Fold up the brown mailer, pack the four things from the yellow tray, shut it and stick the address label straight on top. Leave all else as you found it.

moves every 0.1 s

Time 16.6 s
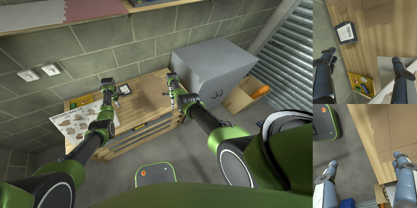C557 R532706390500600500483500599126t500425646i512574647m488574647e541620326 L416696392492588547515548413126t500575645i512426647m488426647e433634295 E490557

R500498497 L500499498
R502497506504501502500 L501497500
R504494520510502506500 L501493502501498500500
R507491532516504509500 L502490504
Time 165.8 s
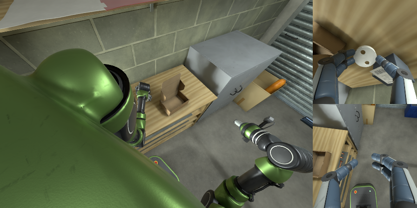C558 R610632297546577545570499428032t500475645i512524646m488524647e561656217 L480706393528594518411518543047t500534645i512470646m488470646e471658292 E546557

L555502447507520509500
L552502445507520509500
L552503445507519510500
L554502446507519511500
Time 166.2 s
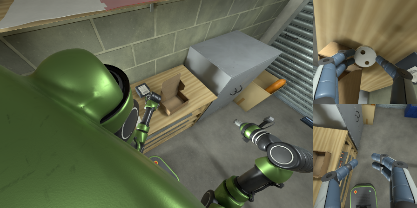C558 R610632297546577545570500428032t500475645i512524646m488524647e561656217 L497707376521596520421505561047t500534645i512470646m488470646e469658275 E546557

L557501451507519512500
L561497462507518514500
L565494476506518515500
L567490495504517516500
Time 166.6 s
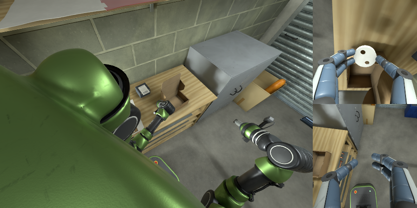C558 R610632297546577545570500428032t500475645i512524646m488524647e562656218 L516706365510597524435488575047t500534645i512470646m488470646e464658272 E546557

L568487513502516516500
L565486530500515514500
L561487541498515513500
L555490549496515511500
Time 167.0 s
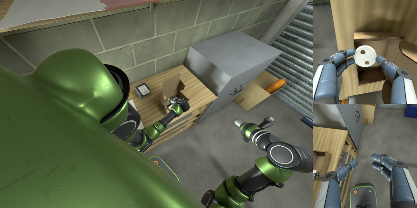C558 R610632297546577545570500428032t500475645i512524646m488524647e561656217 L536703374498597523452479585047t500534645i512470646m488470646e478658286 E546557

L550494554494516509500
L543502557492518507500
L536511558490520504500
L525525552488520501500
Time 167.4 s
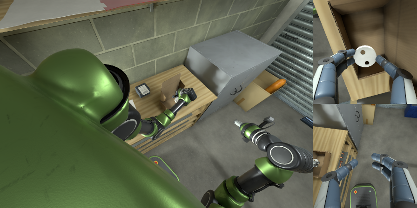C558 R610632297546577545570500428032t500475645i512524646m488524647e561656217 L550704391494599515471484594047t500534645i512470646m488470646e495652303 E546557

L514537544486520499500
L503549532486520496500
L495556523487518495500
L493554512491513495500
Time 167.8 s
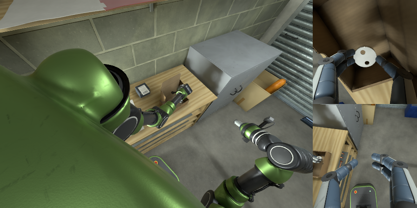C558 R609632296546577545570500428032t500475645i512524646m488524647e561656217 L552719402498600500491500600047t500534645i512470646m488470646e501644317 E546557

L494545505
L497530500
hold
hold
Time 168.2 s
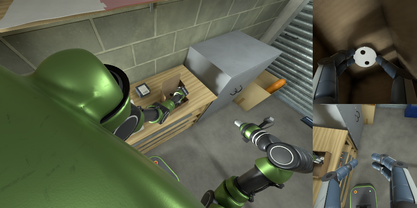C558 R609632296546577545570500428032t500475645i512524646m488524647e561656217 L551729402500600497495503600047t500534645i512470646m488470646e503641322 E546557

hold
hold
hold
Lt500492499i500507499m500507499
Lt500501500i500501500m500501500
